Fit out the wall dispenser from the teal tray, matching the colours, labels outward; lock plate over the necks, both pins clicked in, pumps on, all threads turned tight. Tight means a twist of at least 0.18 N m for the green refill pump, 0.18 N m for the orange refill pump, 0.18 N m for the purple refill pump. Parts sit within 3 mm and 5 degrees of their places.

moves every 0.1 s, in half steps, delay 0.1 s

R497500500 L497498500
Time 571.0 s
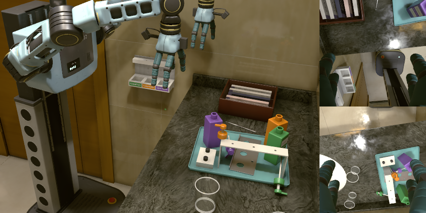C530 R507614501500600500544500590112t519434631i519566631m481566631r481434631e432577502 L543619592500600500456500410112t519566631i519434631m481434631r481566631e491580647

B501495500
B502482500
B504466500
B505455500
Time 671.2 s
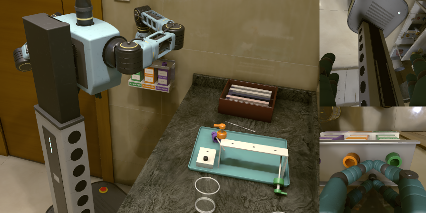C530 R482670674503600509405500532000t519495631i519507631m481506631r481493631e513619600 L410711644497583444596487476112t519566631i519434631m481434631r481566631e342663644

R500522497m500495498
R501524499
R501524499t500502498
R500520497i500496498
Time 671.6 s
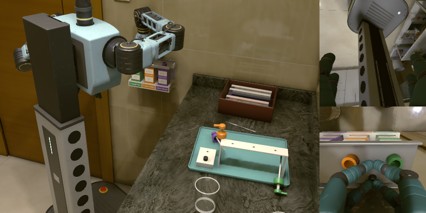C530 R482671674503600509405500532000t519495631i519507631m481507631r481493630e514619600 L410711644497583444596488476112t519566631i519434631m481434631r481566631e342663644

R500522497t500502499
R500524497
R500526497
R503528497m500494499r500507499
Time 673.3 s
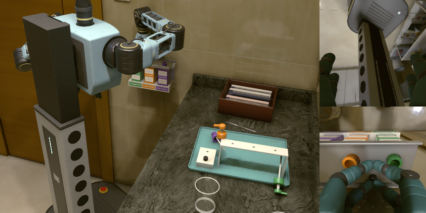C530 R483670674503600509405500532000t519494631i519508630m481507631r481493631e513618600 L410711644497583444596488476112t519566631i519434631m481434631r481566631e342663644

R514434468493432498500t500473501i500526501m500525500r500474500
R521446453492400497500
R529462443490378495500t500492499m500512499
R532476440490364495500i500504499
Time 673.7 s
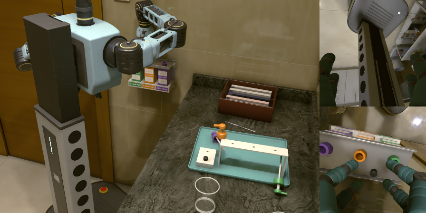C530 R485661670502600506400502497050t519467632i519532631m481529632r481470631e517614597 L410711644497583444596487476112t519566631i519434631m481434631r481566631e342663644

R533482442490358498500i500501500
R535484440492356500500
R535486440492356500500t500501500i500499500
R536488439494356500500
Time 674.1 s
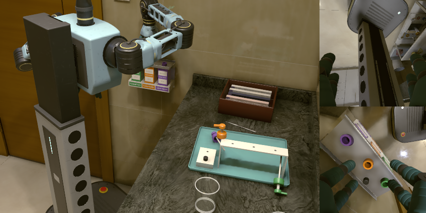C530 R490658661500600502429502430053t519466631i519534631m481533631r481467631e524614591 L410711644497583444596488476112t519566631i519434631m481434631r481566631e342663644

R536488439494356500500
R536488439494356500500i500499500
R536488439494356500500
R536488439493356501500e530484453
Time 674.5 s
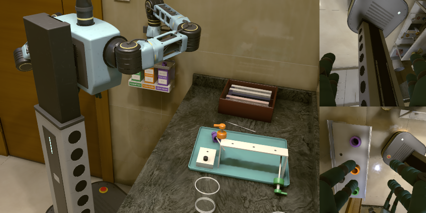C530 R496656651500600499507499400051t519467631i519533631m481533631r481467631e530614584 L410711644497583444596488476112t519566631i519434631m481434631r481566631e342663644

R536488439493356501500e529480451
R536488436493356501500
R535488438494356503500e526482449
R535488438494356503500e526482443
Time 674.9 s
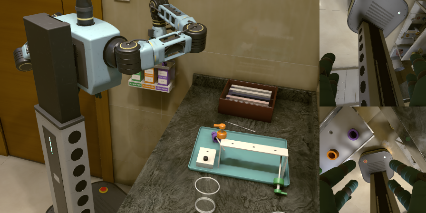C530 R501655643501600496567496426051t519467631i519533631m481533631r481467631e534611576 L410711644497583444596488476112t519566631i519434631m481434631r481566631e342663644

R535488438494356503500e525486441
R535488438494356503500e520486446
R535488438493356504500e519482441
R535488438493356504500e518486440
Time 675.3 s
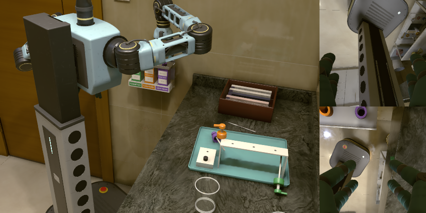C530 R507653633503600495600497503051t519467631i519533631m481533631r481467631e538609567 L410711644497583444596488476112t519566631i519434631m481434631r481566631e342663644

R533488439493358504500e516494441
R532492440491360503500e515506445
R527498444491370503500e512508451
R523514454493394501500
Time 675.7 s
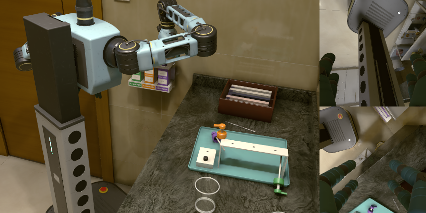C530 R512651624506600495572499570051t519467631i519533631m481533631r481467631e540609558 L410711644497583444596488476112t519566631i519434631m481434631r481566631e342663644

R518528467493424501500
R511528479496456501500
hold
hold
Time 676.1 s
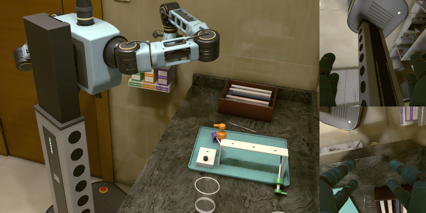C530 R515655620507600494546502589051t519467631i519533631m481533631r481467631e541611553 L410711644496583444596488476112t519566631i519434631m481434631r481566631e342663644

L499500499
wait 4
R499500499
hold
hold
R499500499 B499497505
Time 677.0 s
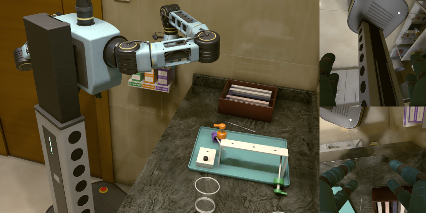C530 R515656620507600494544502590051t519467631i519533631m481533631r481467631e541611553 L410711644496583444596488476112t519566631i519434631m481434631r481566631e342663644

B496488519
B493476537
B491468550
B490467552
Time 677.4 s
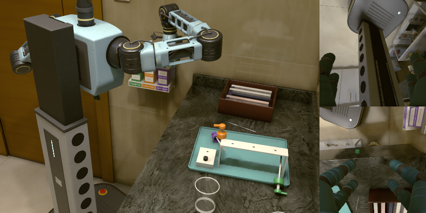C530 R514655620507600495534502594051t519467631i519533631m481533631r481467631e547611557 L407711633503583444598488487112t519566631i519434631m481434631r481566631e340663628

B492473543
B495484526
hold
hold
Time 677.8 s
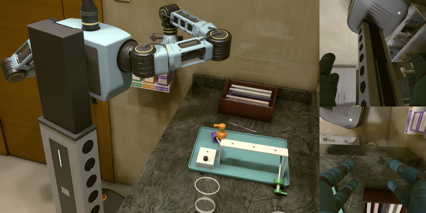C530 R514656620507600496528502596051t519467631i519533631m481533631r481467631e552611561 L407710626506583444599488493112t519566631i519434631m481434631r481566631e339663614

hold
hold
hold
hold
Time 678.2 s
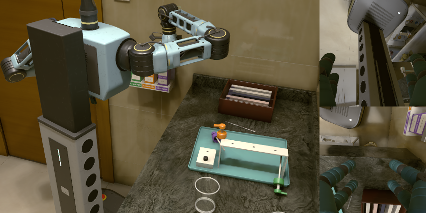C530 R513656621508600495528502596051t519467631i519533631m481533631r481467631e551611561 L406711627506583444599488493112t519566631i519434631m481434631r481566631e339663614

hold
hold
hold
hold
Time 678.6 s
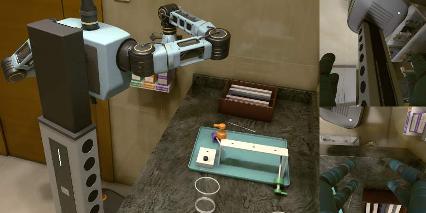C530 R513656621508600495528502596051t519467631i519533631m481533631r481467631e551611561 L406711626506583444599488493112t519566631i519434631m481434631r481566631e339663614

hold
R500496497 L500496497
R500486497e500488500 L499486499e501488501
R499472499e500472500 L499472499e501472501
R499454499e500456500 L499454499e501456501
R499438499e499444501 L500438497e500446503
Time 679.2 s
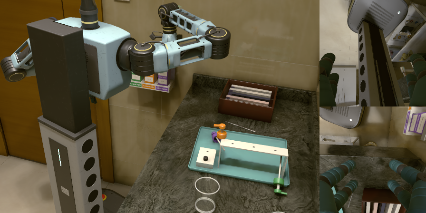C530 R513652621508600495528502596051t519467631i519533631m481533631r481467631e551608561 L406707627506583444599488493112t519566631i519434631m481434631r481566631e339660614

R500430497e499440501 L500430497e500442503
R500432497e500438500 L500434497e500442503
R500438497e500442500 L499438499e501442501
R500442497e500442500 L499442499e501442501
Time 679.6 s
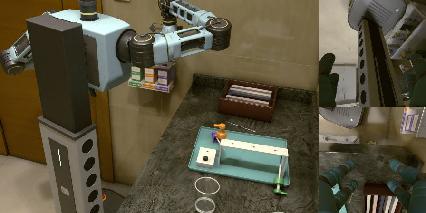C530 R513643621508600495528502596051t519467631i519533631m481533631r481467631e551599561 L406698626506583444599488493112t519566631i519434631m481434631r481566631e339651615

R500442497e500442500 L499442499e501442501
R500444497e500442500 L500444497e501444501
R499446499e500444500 L500446497e501444501
R499444499e500444500 L500444497e501444501
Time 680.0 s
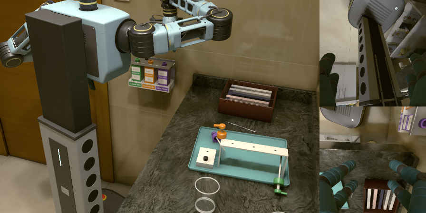C530 R513633621508600495528502596051t519467631i519533631m481533631r481467631e551590561 L406688626506583444599488493112t519566631i519434631m481434631r481566631e339642615

R499442499e500444500 L499442499e501444501
R500442497e500444500 L499442499e501444501
R500450497e500446500 L499450499e501446499
R500462497e501456499 L500464497e503452500
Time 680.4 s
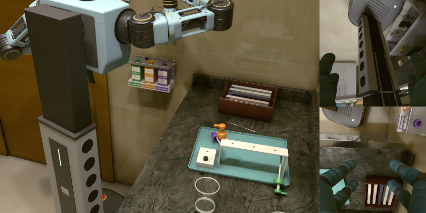C530 R513625621508600495528502596051t519467631i519533631m481533631r481467631e551581561 L406681626506583444599488493112t519566631i519434631m481434631r481566631e339633614

hold
hold
hold
L500496500
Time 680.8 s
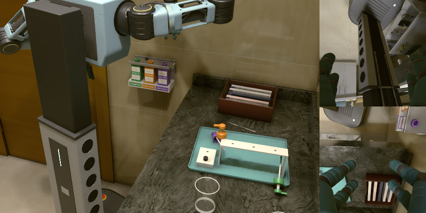C530 R514622621508600495528502596051t519467631i519533631m481533631r481467631e551578561 L406677626506583444599488493112t519566631i519434631m481434631r481566631e339629614

hold
hold
hold
R506498483498500504500t500510500i500490500m500491500r500510500
R514504465497500508500t500512500i500488500m500488500r500512500
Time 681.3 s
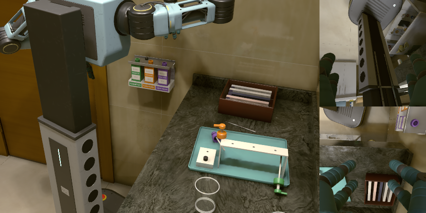C530 R514622621507600495528503596047t519468631i519532631m481532631r481468631e552578560 L406677627506583444599488493112t519566631i519434631m481434631r481566631e339629614

R526534437495502515500t500512500i500488500m500488500r500512500
R536568412492502521500t500506498i500491498m500492498r500509498
R542598392492504524500t500519493i500471488m500471488r500529488
R542614381492504524500t500505499i500492498m500492498r500509498
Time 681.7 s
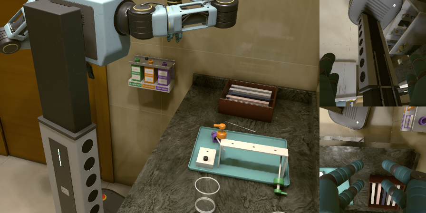C530 R517628612500600493528507596023t519480630i519520630m481520630r481480630e555583547 L406677627507583444599487493112t519566631i519434631m481434631r481566631e339629614

R542618376492506521500t500515495i500479491m500479491r500522491
R538618371494508520500t500492504i500513505m500512505r500488505
R537616370495508515500i500513505
R533614365495508513500
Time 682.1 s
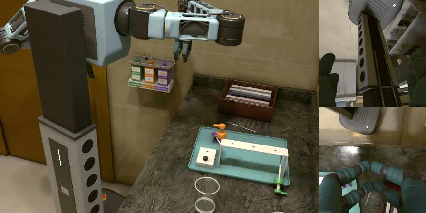C530 R524646593487599490530514594004t519488629i519508627m481510628r481491628e553589523 L406677626506583444599488493112t519566631i519434631m481434631r481566631e339629614

R533610362497508508500r500493502
R530608360498510507500 L499500499
R529604355500508503500t500499500
R526598352501508499500
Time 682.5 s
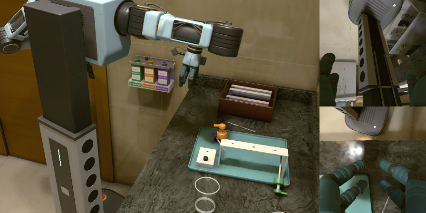C530 R529664573481598489534517593021t519482631i519519631m481519631r481482631e545588503 L406677626506583444599488493112t519566631i519434631m481434631r481566631e339629615

R522592348502506493500e425464403
R521584344503504489500
R515576338506500483500
R510564335508498479500
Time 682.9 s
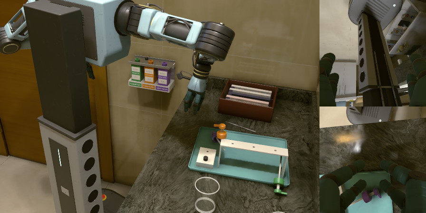C530 R534680546485599492537513592022t519481631i519519631m481519631r481481631e533582489 L406677626506583444599488493112t519566631i519434631m481434631r481566631e339630615

R504546329507494475500e411420446
R499526326507490472500e426394471
R502502329507486472500e443380498
R503486342505482473500e460386516
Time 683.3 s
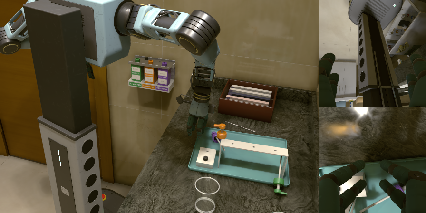C530 R535686523497600496536505593022t519481631i519519631m481519631r481481631e521568483 L406677626506583444599488493112t519566631i519434631m481434631r481566631e339629615

R506494377504484480500e481428518
R504512419500488489500e501474513
R503520456500494494500e511502506
Re507508502
